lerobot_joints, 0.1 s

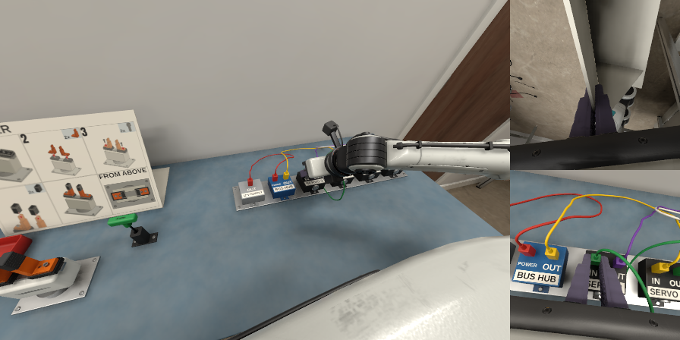R joints 79 80 -94 135 44 -67 73, 455 -329 913, 59 -7 -81, -12 -99 0, 15. L joints 71 112 -119 69 125 -82 -141, 17 617 808, -21 -49 -85, 96 5 -27, 3. Torso joints 363. Base. Head -20 46. Camera 144 -27 1333, 66 -24 -72, -34 -94 0
{"right_j1.pos": 79.0, "right_j2.pos": 80.0, "right_j3.pos": -93.7, "right_j4.pos": 134.5, "right_j5.pos": 43.7, "right_j6.pos": -66.9, "right_j7.pos": 72.5, "right_grip.pos": 12, "left_j1.pos": 71.0, "left_j2.pos": 111.8, "left_j3.pos": -119.3, "left_j4.pos": 68.7, "left_j5.pos": 124.8, "left_j6.pos": -82.5, "left_j7.pos": -141.3, "left_grip.pos": 2, "t1.pos": 362.7, "forward.pos": 0.0, "left.pos": 0.0, "turn_left.pos": 0.0, "pan.pos": -20.1, "tilt.pos": 45.9}

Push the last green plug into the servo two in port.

{"right_j1.pos": 78.8, "right_j2.pos": 79.7, "right_j3.pos": -93.8, "right_j4.pos": 133.8, "right_j5.pos": 44.5, "right_j6.pos": -66.5, "right_j7.pos": 72.1, "right_grip.pos": 0, "left_j1.pos": 70.7, "left_j2.pos": 112.0, "left_j3.pos": -118.7, "left_j4.pos": 69.1, "left_j5.pos": 124.6, "left_j6.pos": -82.8, "left_j7.pos": -140.9, "left_grip.pos": 0, "t1.pos": 362.2, "forward.pos": 0.0, "left.pos": 0.0, "turn_left.pos": 0.0, "pan.pos": -20.0, "tilt.pos": 45.8}
